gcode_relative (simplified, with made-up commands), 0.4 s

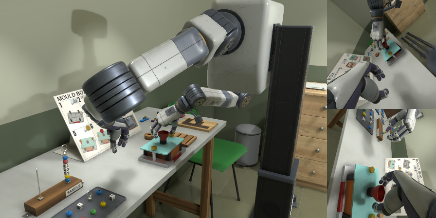R 359 -31 109, 36 -34 -87, 66 75 -2, 56, tips 15 11 124, 24 82 125, 6 82 125, -10 41 63, -21 39 57. L 404 220 137, 17 -10 -98, -9 99 -12, 31, tips 15 -24 124, 23 -70 125, 6 -70 125, -10 -40 66, -22 -39 60. Base. Camera -198 970 574, 46 -83 -30, -87 -49 1

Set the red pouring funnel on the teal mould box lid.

T1 G91 G1 X3.8 Y-10.6 Z29.3 A0.5 B1.0 C1.5 S56.3
T1 M100 (ring) 0.6 -1.1 1.6
T1 M100 (little) 0.5 -1.4 1.1
T2 G91 G1 X0.0 Y0.0 Z0.0 A0.0 B0.0 C0.0 S30.8
